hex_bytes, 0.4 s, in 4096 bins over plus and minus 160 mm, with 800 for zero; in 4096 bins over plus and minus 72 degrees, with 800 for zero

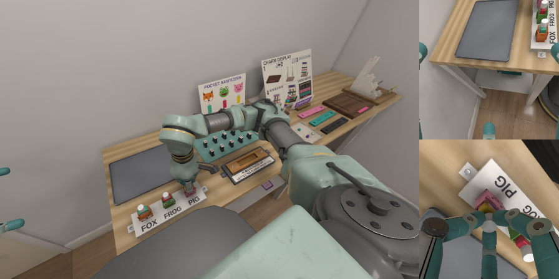R -72 490 270, 0 100 0, -71 0 -71, 12, tips 0 -14 146, 12 6 146, -13 8 146. L -460 366 140, 52 57 64, 84 -21 -50, 142, tips 0 82 147, 71 -41 147, -71 -41 147. Base. Camera 579, 0 72 70, 100 0 0

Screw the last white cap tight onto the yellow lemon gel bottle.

80480C7F68008018CCFFF8007EC80E82081881E7E280C812800800800800800800000800800800800800800800800800800800800
